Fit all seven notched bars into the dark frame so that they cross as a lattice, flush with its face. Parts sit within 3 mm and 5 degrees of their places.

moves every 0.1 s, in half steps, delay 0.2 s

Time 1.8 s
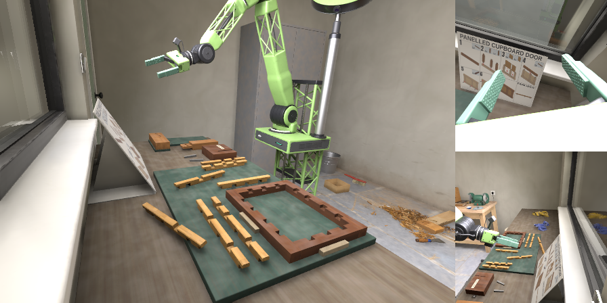C517 R422493511422533447438459567104e539389588

hold
B500500503
B500501512
B500503525
B500505537
B500506548
B500507558
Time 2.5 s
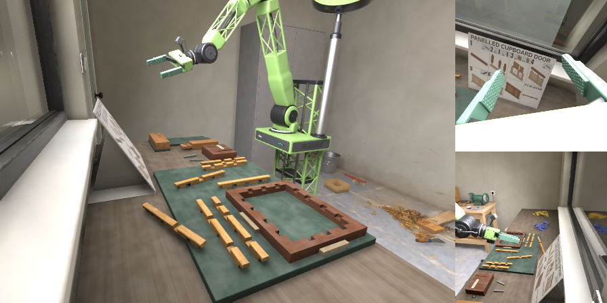C517 R427493504424533445436459565104e541389585

B501508566
B502508572
B501509576
B502509578
B503509579
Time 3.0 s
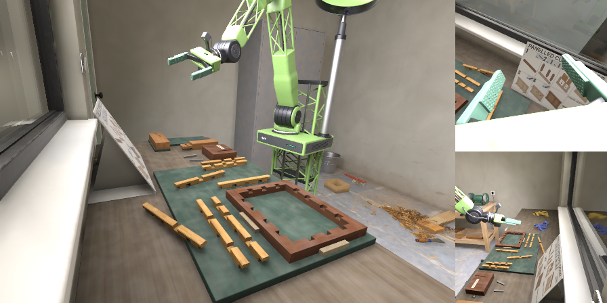C517 R465494459439533428422459547104e554389568

B503509577
B504508573
B504507566
B503506558
B503505549
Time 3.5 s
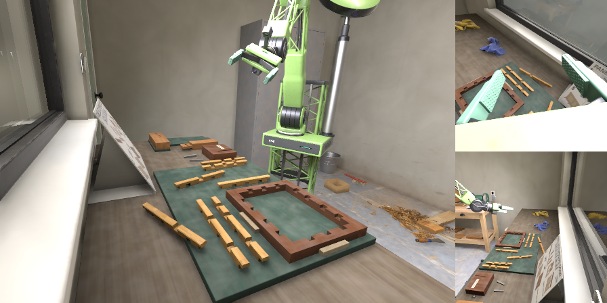C517 R520494421462533414412459523104e575389550

B502503539
B502502527
B501501515
hold
hold
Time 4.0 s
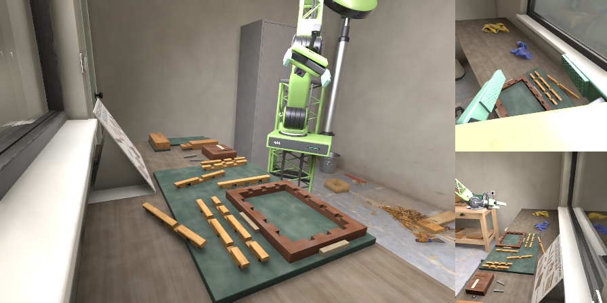C517 R552493407475533409409459510104e589389542

hold
hold
hold
hold
R488516520505514495492
R474534538509528487479
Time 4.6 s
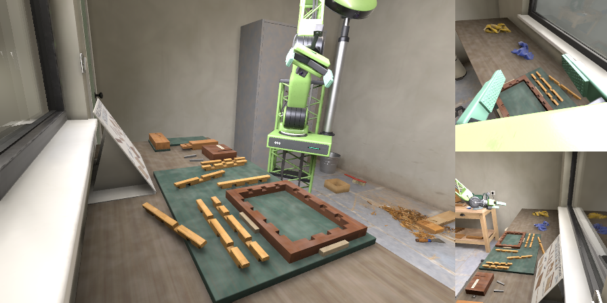C517 R553493407476533409409459510104e590389542

R470540547511534486500
R470542547511534486484
R472540550509534483500
R470540549507534483486
R470540549507536483500
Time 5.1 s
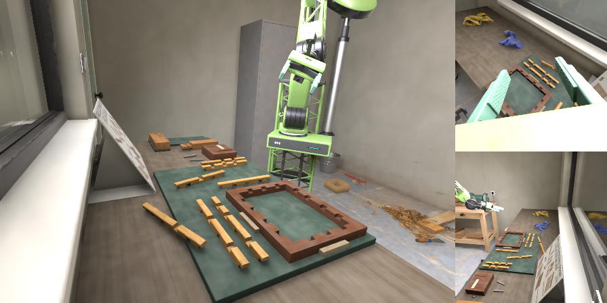C517 R547501416460542418410467527076e591389543

R472540548507536483486
R474540548505534483500
R474542550505534483486
R474540550503534482500
R476540548503534482492
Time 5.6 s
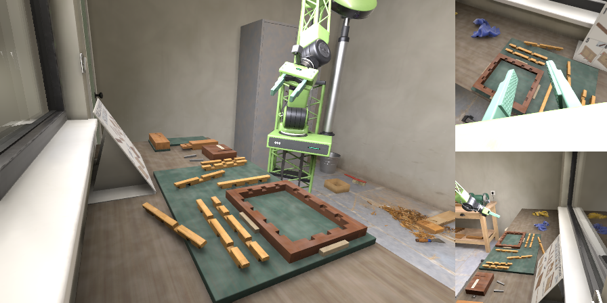C517 R540512429445554436418479553051e592389542

R476540548502534482500
R476540548502534482500
R476540550500536482500
R478540549498536481500
R478538549498534481500
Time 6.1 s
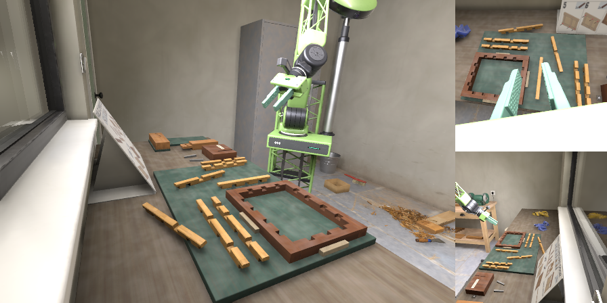C517 R533523442438565456435490576036e590390539

R479536545497530483500
R486524528498520489500
hold
hold
hold
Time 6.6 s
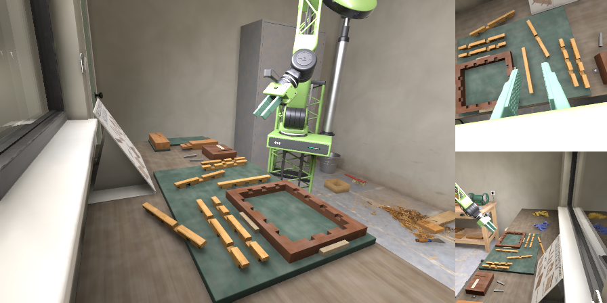C517 R528532453438573471458500591036e587392537

B499499500
B494493504
B484481510
B474470515
B469464518
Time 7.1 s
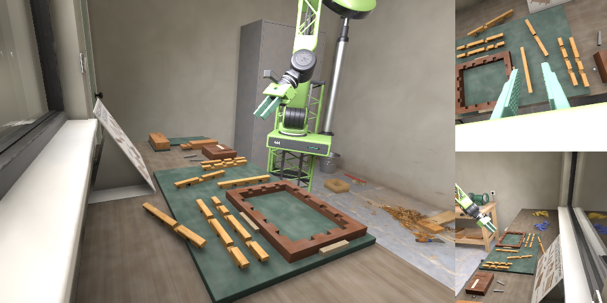C517 R528532455438573471458500591036e586392537

B469465518
B474473515
B485484509
hold
hold
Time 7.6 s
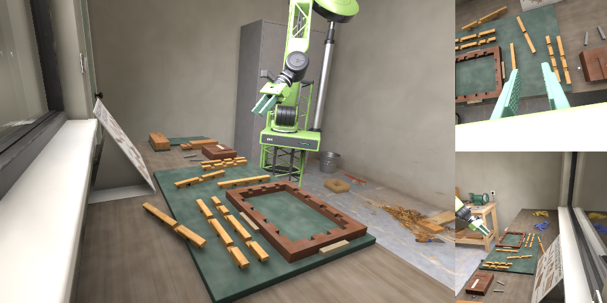C517 R529531471440573467452500588036e582392556

hold
hold
hold
hold
hold
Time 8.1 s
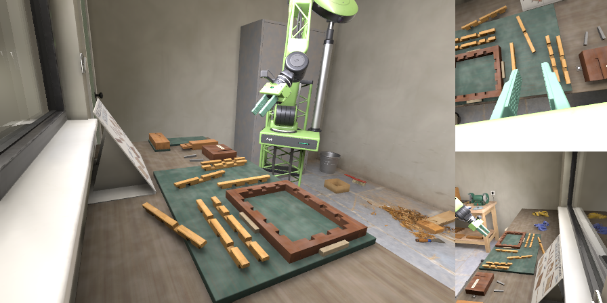C517 R529532470440573467452500588036e582392557

R482522499
R461544500501500498500
R444564500503500497500
R439568502503500497500
R436574499501500496500
R434578501501500496500
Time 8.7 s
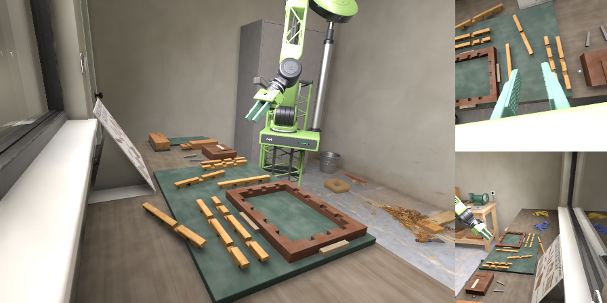C517 R522540470441574468452500588036e576396551

R434576501
R434576501503500497500
R438570500
R444564501501500496500
R452554502
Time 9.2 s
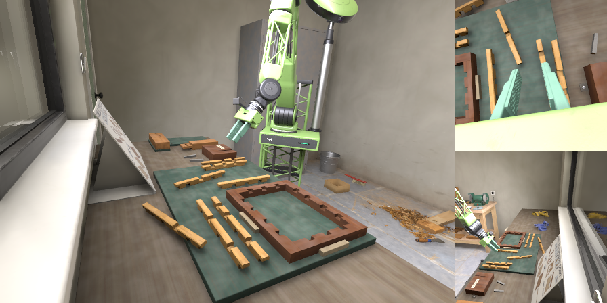C517 R504560471443577469452500588036e559407536

R462544502
R479524501500500500500
hold
R500498500
hold
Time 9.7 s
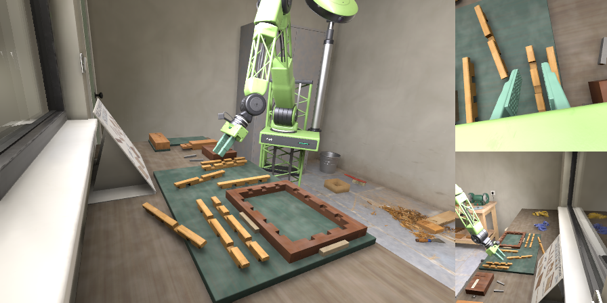C517 R493573471445578470452500588036e547417529

hold
hold
R500524500
R500548500
R499554498
R500540500
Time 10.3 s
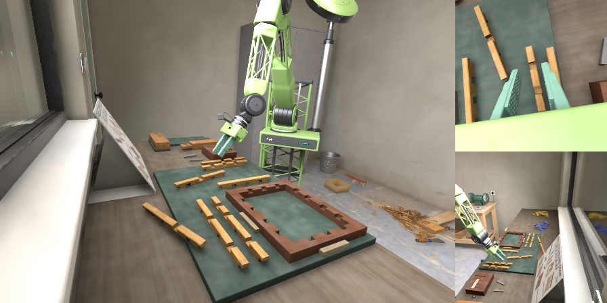C517 R493574471445578470452500588036e547418527

R502530501
R500524500
hold
hold
R500500500
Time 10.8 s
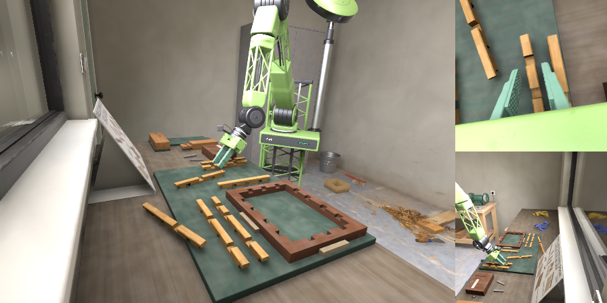C517 R493585470445578470452500588036e543425520

R500502500502500501464
hold
hold
hold
hold
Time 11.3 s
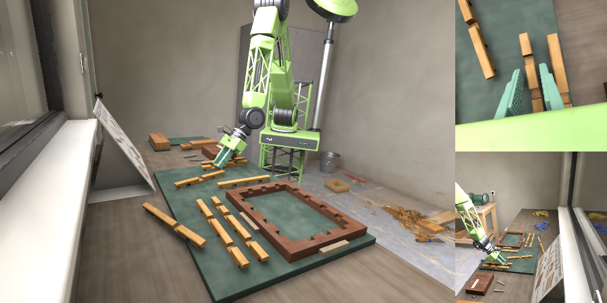C517 R493586471445578471452499588022e543426520

hold
hold
hold
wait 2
R503470497501498498500
R507442489501492498500
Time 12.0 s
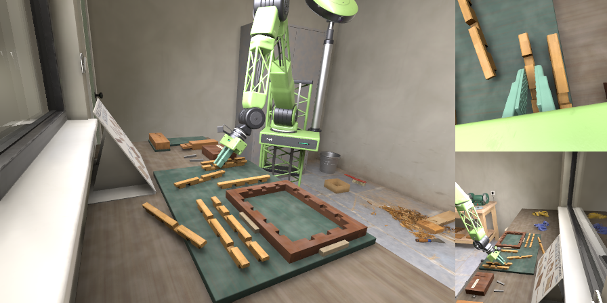C517 R493586471445578471452499588014e543426520

R518440480505480495500
R526462466510470492500
R529476460512464493500
R533482463510462492500
R531488463510462492500
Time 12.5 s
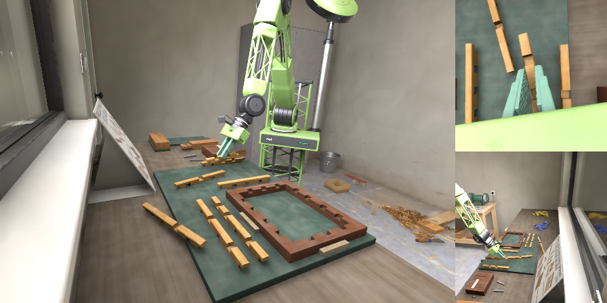C517 R497575465453582466439497579014e547418527

R531488463512462493500
R531490463510462492500
R528492464510464492500
R525492467508466494500
R527492470505468495500
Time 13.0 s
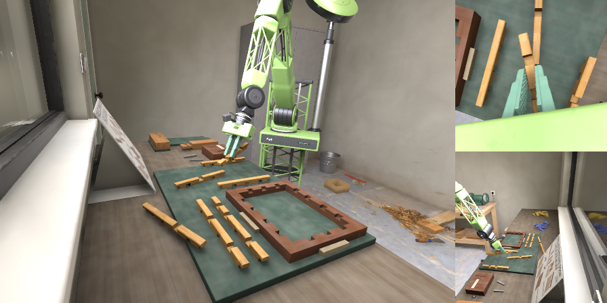C517 R505572455471588462415495552014e549415530

R524494471507466496500
R527494470507464496500
R528494466507462496500
R530494467507462496500
R528494466505462495500
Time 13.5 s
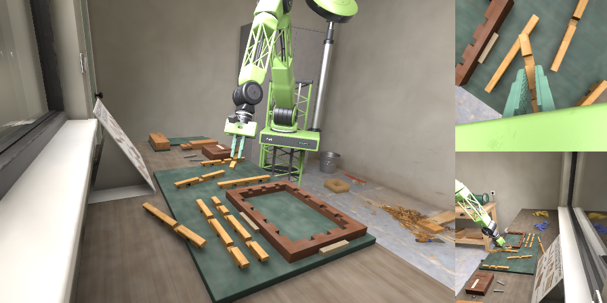C517 R511570448485591461404496526014e548416529

R527494468505462495500
R529496470503460495500
R529498470503460495500
R527496470503460495500
R527496470503462495500
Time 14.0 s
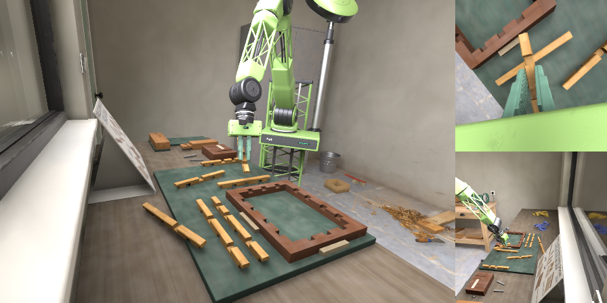C517 R520569439504593464401499486014e548418526

R527498470502462494500
R527498470502460494500
R526498472502460494500
R526498472499462496500
R526498472499462496500
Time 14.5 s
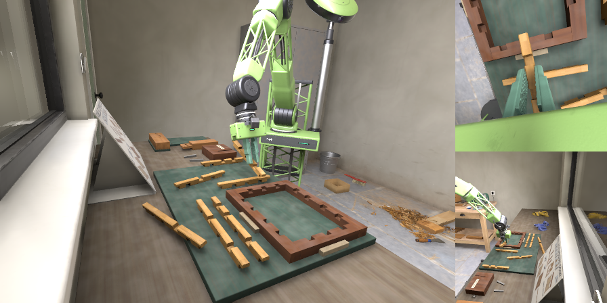C517 R527568431520594472413505452014e547423521

R526500472500462494500
R526500474500460494500
R526498474498460493500
R526500472498462493500
R524500473498462493500
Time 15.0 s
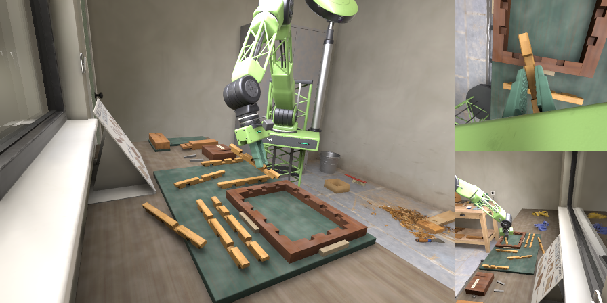C517 R533568424532592480433507426014e547430514

R524500473498462493500
R524502473498462493500
R526502474496462493500
R523502475496462493500
R523502475496462493500
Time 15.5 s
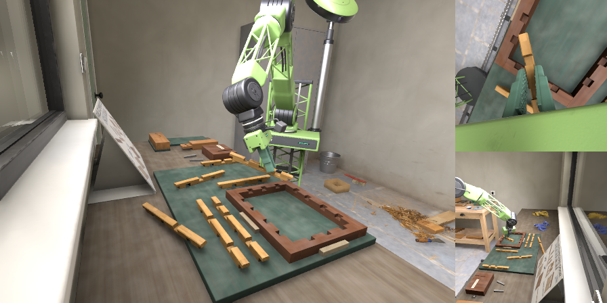C517 R540568417544590493467509406014e547438505

R524504473496462491500
R524504473496462491500
R523506475496462491500
R523506475496462491500
R523510475497462489500
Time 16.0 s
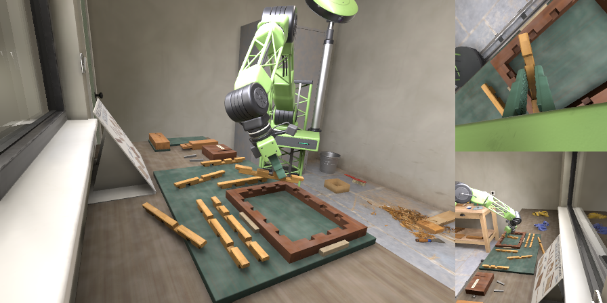C517 R546569410551586507503506400014e548449496

R521512475497462489500
R521518475495462488500
R518528478496470491500
R512540487500482494500
R505536495501492496500
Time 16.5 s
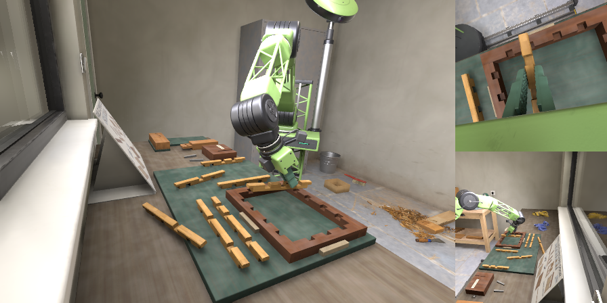C517 R552572403554581522537500407014e550463486

hold
R500502500
hold
hold
hold
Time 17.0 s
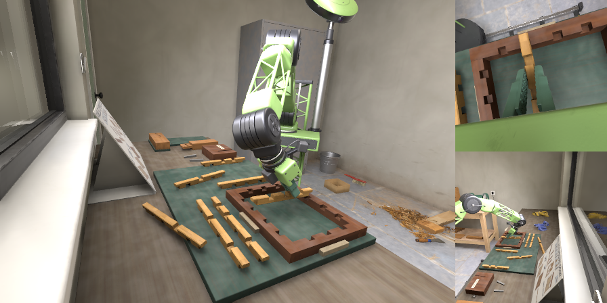C517 R553578402554580525543500410014e550470482

R499510502499498502500
R501522502
R502524501
R500516500499500502500
R500510500
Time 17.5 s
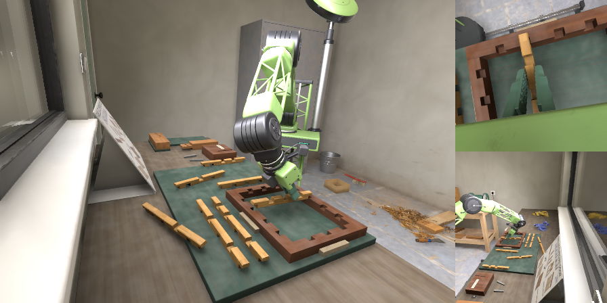C517 R554581402553580526543500410014e550471481

R504508501
R502508501501500498500
R502506501501500496500
R500510500503500495500
R500512500503500495500
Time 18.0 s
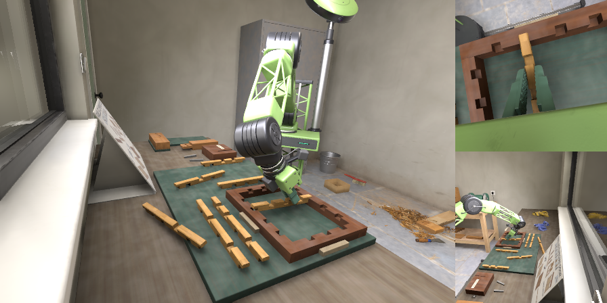C517 R554583402553581526543500410014e550472480

hold
hold
R500502500
hold
R500502500500500500510
hold
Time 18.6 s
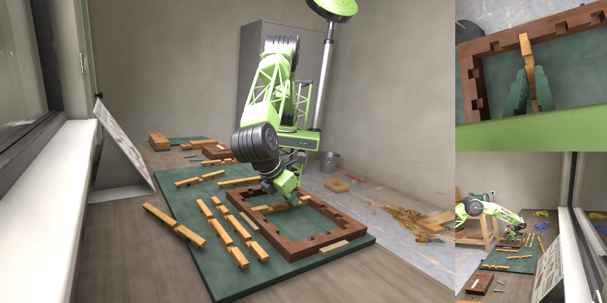C517 R554585402556578527543500410014e549476479

R500502500
hold
R498496499
R497474497500504500500
R492454492500510500500
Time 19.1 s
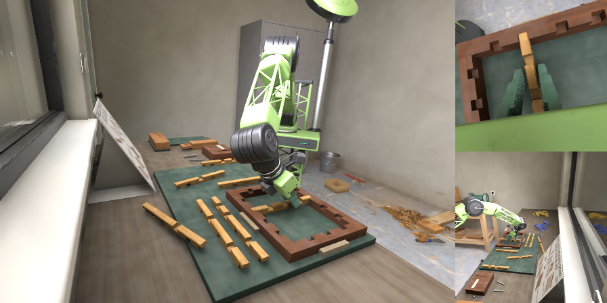C517 R554585402556578527543500410024e549476479

R481456485500522500500
R473476478500532500503
R467486475501538498500
R468486473501538498500
R466490472501538498500
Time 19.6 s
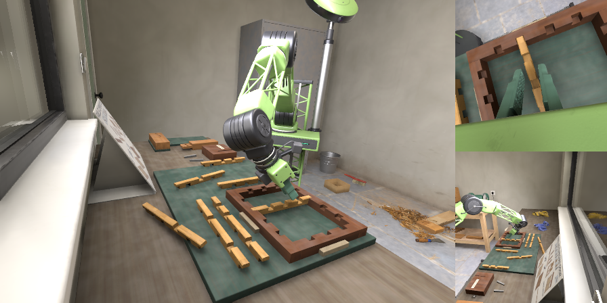C517 R550577399560578519529500404028e546471482

R468490473498538499503
R466490474498538499500
R464492474498538499500
R464496472501538498500
R464492472501538498503
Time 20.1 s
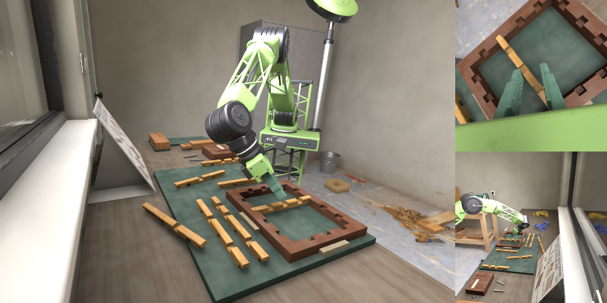C517 R541574392563577497495500400030e539468487

R464492474498538499500
R464492474498538499500
R464494474498538499500
R462498473500538500500
R461496475500536500500
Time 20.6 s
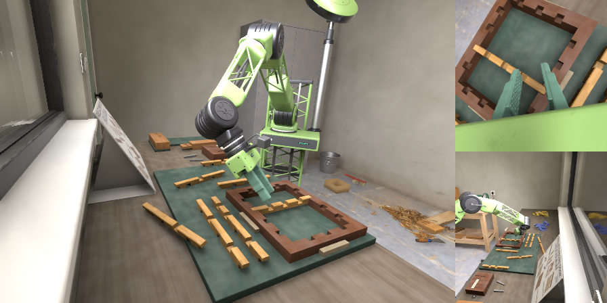C517 R532572385559576475461500408033e535464491

R461496475498536499503
R459498475498538499500
R459496475498538499500
R461498475498538499500
R461500475498538499500
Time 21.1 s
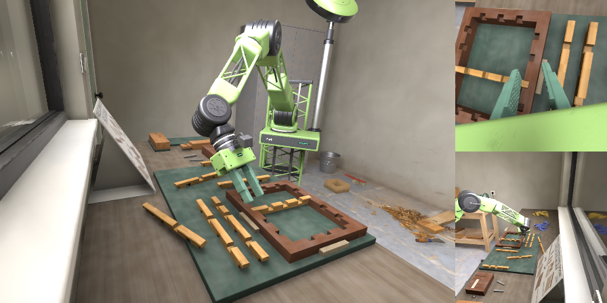C517 R521571378548576456432500427036e533461494

R461506477500538500500
R462512479500534500500
R479510486498520501500
R493504496
R500500500500502500500
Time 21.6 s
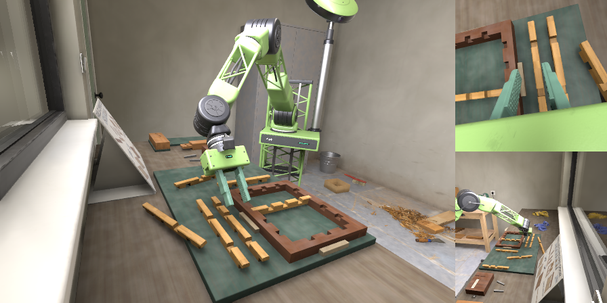C517 R512572372533575443413501451036e533460495

hold
hold
hold
hold
R500524500
R500548500
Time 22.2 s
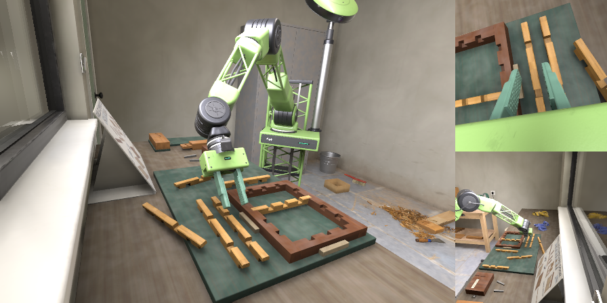C517 R510573371529575440410500457036e533460495

R501554498
R502538501
R502528501
R500524500
R500512500
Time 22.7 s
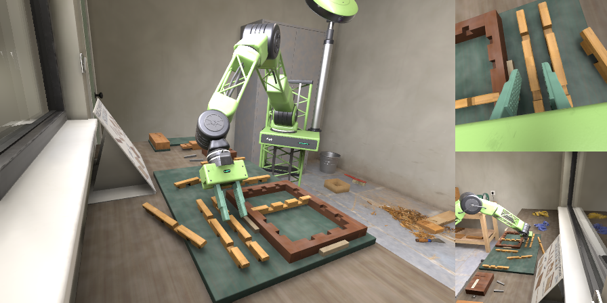C517 R510582371529575440410500457036e532465492

hold
hold
R500500500500500500463
hold
hold
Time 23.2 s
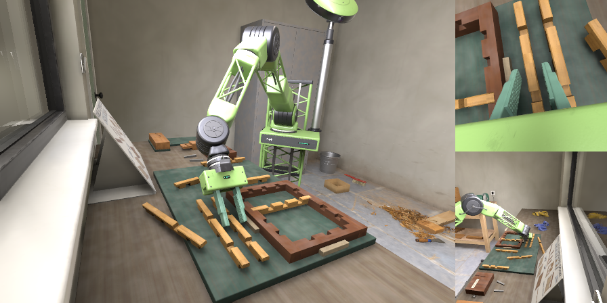C517 R510585371529575440410500457036e531467491

hold
hold
hold
hold
hold
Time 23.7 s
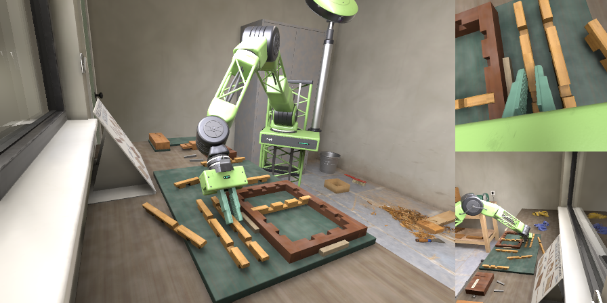C517 R510585371529575440410500457014e531467491

R504474501500494500500
R508450502500488500500
R516450509500478500500
R526472511500468500500
R530488512500462500500
R530490512500460500500
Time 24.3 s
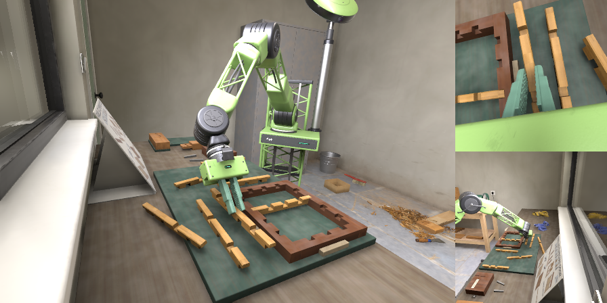C517 R512577372534575443414500449014e532463493

R529492514500460500500
R529492514500460500500
R529490514500460500500
R527494514502460501500
R527496515502462499500
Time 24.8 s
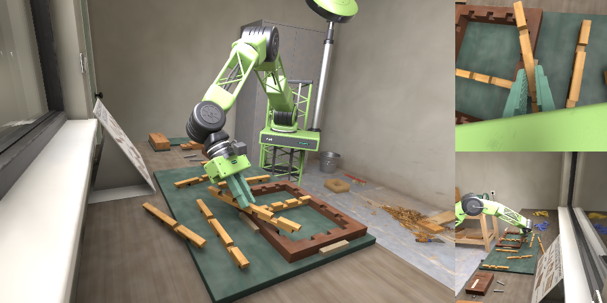C517 R520575375551575458437499422014e531467491

R527494515501462498500
R527492515500460500500
R525496515500460500500
R524496517500460500500
R524496517500462500500
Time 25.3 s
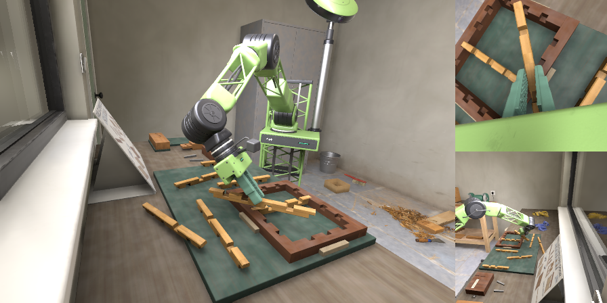C517 R527573379562576480469500405014e532475487

R525496515500462500500
R525498515500460500500
R523496516500460500500
R523496516502460501500
R521498516502462501500
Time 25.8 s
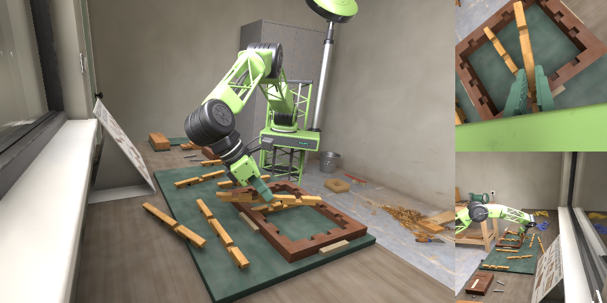C517 R534572384565576503505499400014e535483481

R521498516501462498500
R521496516500460500500
R519500515500460500500
R521498514500460500500
R519496515500462500500
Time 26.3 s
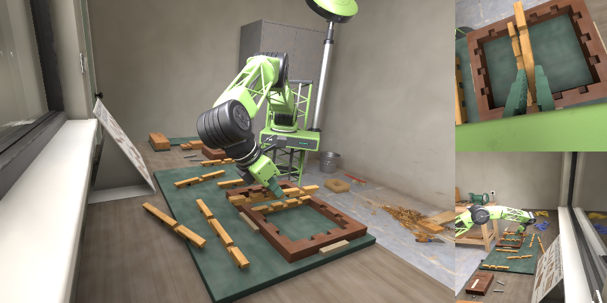C517 R539571388560576526540499409014e540491476

R519500515502462501500
R519498515502460501500
R517498513500460500500
R515498512500460500500
R515500512500460500500
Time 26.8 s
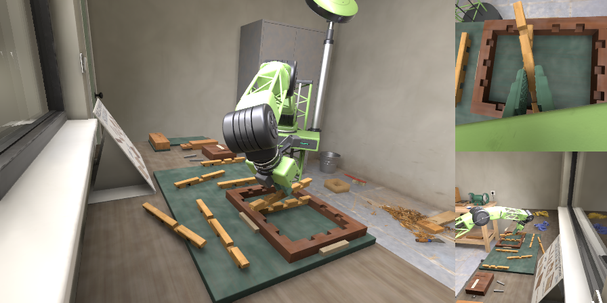C517 R544571392546576546570500429014e548497471

R517500513499462502500
R517500513499462502500
R516498510500460500500
R514500510500460500500
R516500510500460500500
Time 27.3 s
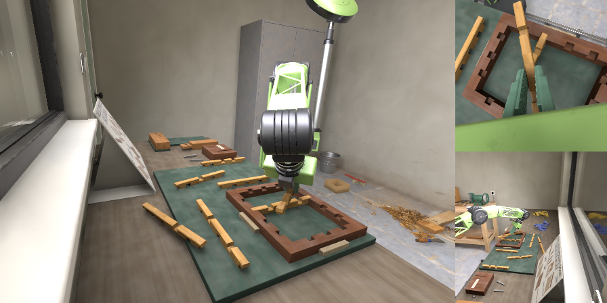C517 R548570395527576558591500458014e558497468

R516498510499460502500
R514502508499462502500
R515502506500462500500
R515504506500460500500
R515502506500460500500
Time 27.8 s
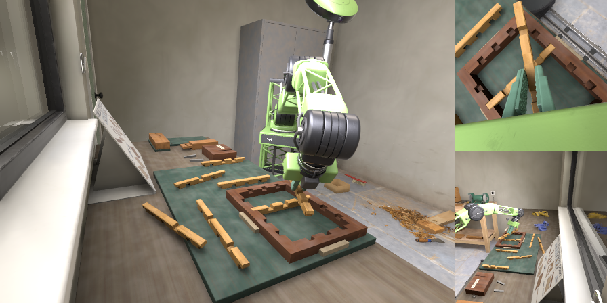C517 R552571398504577564600500494014e569492467

R515502506499460502500
R515508504500462500500
R515512504500464500500
R509524505498472499500
R508532502498482499500
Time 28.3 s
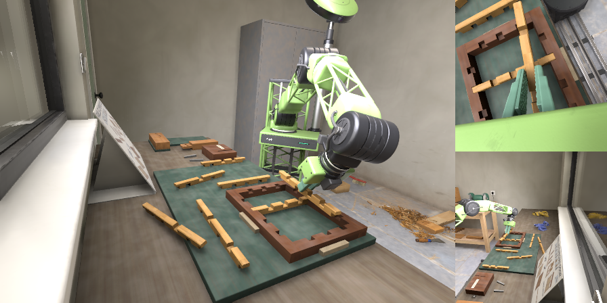C517 R556572400481576562595500530014e580484469

R502524501500492500500
hold
R500500500
hold
hold
